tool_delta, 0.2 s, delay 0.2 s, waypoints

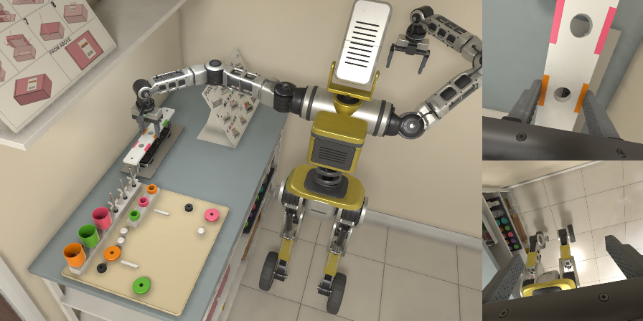R 654 834 1391, 0 100 0, 94 0 -34, 110. L -345 1073 1255, 0 100 0, -95 0 30, 54. Base. Camera 1250, 1 70 72, 100 -2 0

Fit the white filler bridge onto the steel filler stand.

R500501500 L494504502500500501490 B500500500
